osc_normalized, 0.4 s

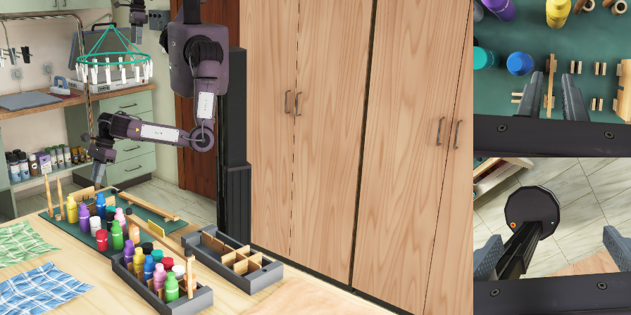R 223 -284 565, 12 6 -99, 2 -100 -6, 110. L 493 189 141, 33 16 -93, 42 -91 0, 20. Base. Camera 636 1920 827, -35 -87 -34, -93 37 0

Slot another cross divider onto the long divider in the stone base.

[0.000, -0.002, 0.000, 0.000, 0.000, 0.000, -1.00, 0.286, -0.505, -0.028, -0.018, 0.028, 0.024, 0.64, 0.000, 0.000, 0.000]
